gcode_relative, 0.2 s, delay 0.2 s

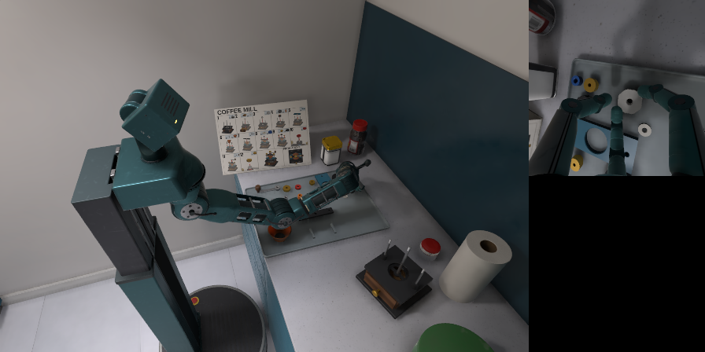R 707 210 30, 31 37 -88, -27 -85 -45, 32, tips 0 -18 153, 38 22 153, -10 6 152. Base. Camera 191 -666 991, 13 72 -68, 98 -21 -4

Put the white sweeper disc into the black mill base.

G91 G1 X0.0 Y0.1 Z4.3 A0.0 B0.0 C0.0 S16.7
M100 (index) -1.1 -0.5 0.1
M100 (middle) 1.3 -1.2 -0.5
